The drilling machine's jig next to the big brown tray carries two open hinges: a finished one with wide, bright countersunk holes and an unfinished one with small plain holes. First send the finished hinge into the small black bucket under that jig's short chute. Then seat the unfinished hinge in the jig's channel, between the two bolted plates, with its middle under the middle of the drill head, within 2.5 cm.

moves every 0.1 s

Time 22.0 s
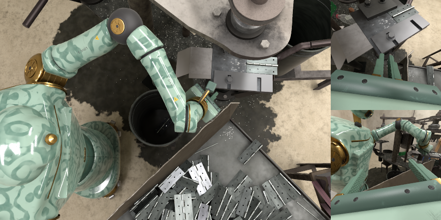C577 R460676197486506599595472516110e418725139 L538697312551567554566510425011e470643340

L535483506503495493500
L538491509503494493497
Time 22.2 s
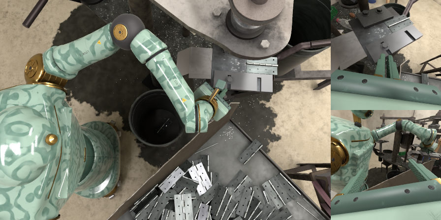C577 R460676197486506599595472515110e418725139 L547692314552563558570508429000e472644337

L539499511502494493500
L538503514502494494500
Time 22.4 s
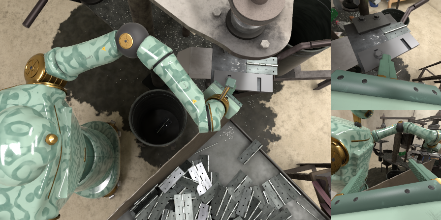C577 R460676197486506599595472515110e418725139 L553692316552561560573506432000e474648333

L534507515502494494500
L529508515502495495500
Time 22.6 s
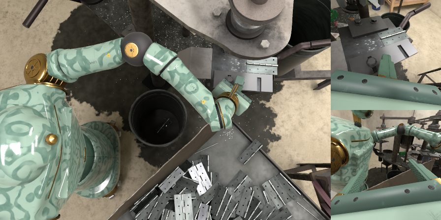C577 R460676197486506599595472515110e418725139 L562694320551557564577503436000e477653329

L522508513501497496500
L516507510501498497500
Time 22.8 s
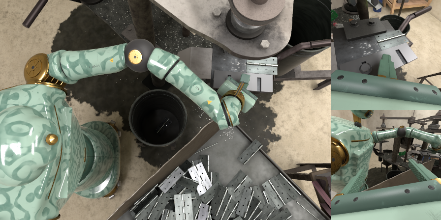C577 R460676197486506599595472515110e418725139 L566695323551556566578502438000e478658327

L509505506
hold
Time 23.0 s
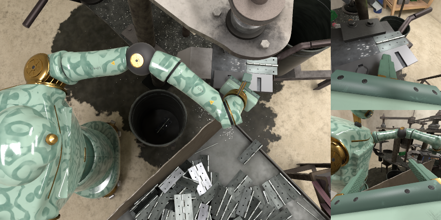C577 R460676197486506599595472515110e418725139 L568696324550555567579502438000e479660325

L500500501500500499500
hold
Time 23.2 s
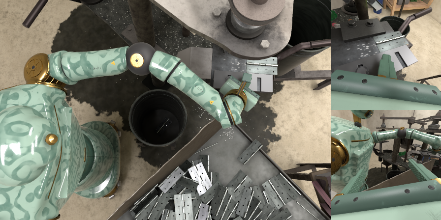C577 R460676197486506599595472515110e418725139 L568696324551555567579502439000e479660325

hold
L501499503
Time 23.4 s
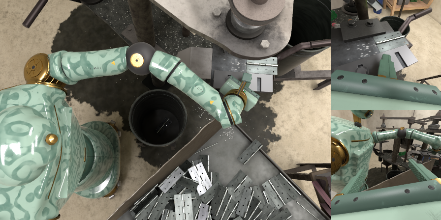C577 R460676197486506599595472515110e418725139 L568696324551555567579502439000e479660325

L504498508499501499500
L507499515499500500500
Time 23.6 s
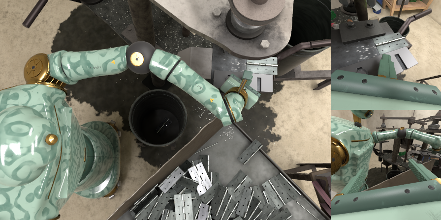C577 R460676197486506599595472515110e418725139 L569696326552555566578501438000e479660326

L509500520499499502500
L509502521499499503500
